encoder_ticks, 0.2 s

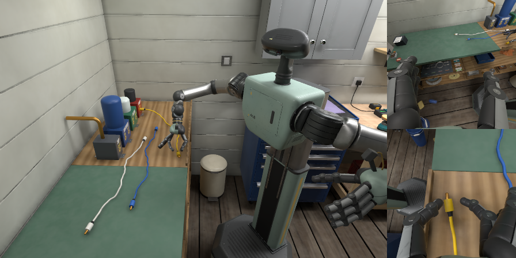R joints -36 66 30 117 -67 9 123, 389 -363 52, 29 55 -78, 92 -40 5, 34, tips 0 -26 145, 23 102 129, 0 25 147, -23 100 132. L joints 104 132 -65 129 -63 46 160, 323 443 398, 70 -51 -50, -64 -75 -14, 126, tips 0 76 145, 23 -74 147, 0 -74 147, -23 -74 147. Torso joints 792. Base. Camera 818 657 840, -40 -76 -51, -89 46 1
1641,2794,2387,3374,1282,2148,3448,34,0,-26,145,23,102,129,0,25,147,-23,100,132,3226,3550,1314,3520,1335,2569,3868,126,0,76,145,23,-74,147,0,-74,147,-23,-74,147,792,0,0,2048

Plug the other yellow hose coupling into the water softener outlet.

1656,2805,2344,3345,1303,2154,3419,22,0,-24,145,23,103,129,0,23,147,-23,103,129,3227,3551,1314,3520,1335,2570,3867,126,0,76,145,23,-74,147,0,-74,147,-23,-74,147,792,0,0,2048
